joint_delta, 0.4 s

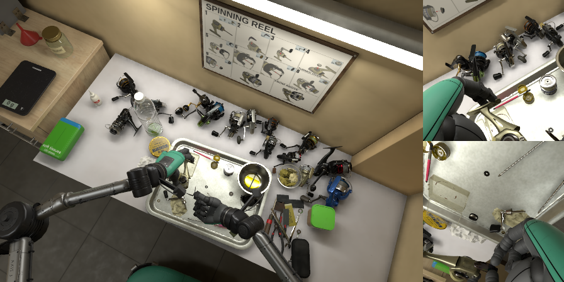R joints 85 46 -88 101 118 -38 136, 530 33 157, 18 98 5, -7 7 -99, 1, tips 17 34 106, 19 56 108, 7 44 68, -10 41 61, -22 41 54. L joints 83 44 -70 104 55 -71 61, 585 86 164, -1 -20 -98, -100 5 0, 82, tips 15 1 126, 24 -95 126, 7 -97 125, -10 -42 56, -22 -42 51. Torso joints 199. Base. Camera 399 -78 1039, 34 12 -93, 35 -94 0

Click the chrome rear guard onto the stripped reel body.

R504479496489489506515499t500503498i500498498m500500500r500500500l500500500 L500500500500501500500485t502461498i499522500m499521498r500500500l500500500 B500500500
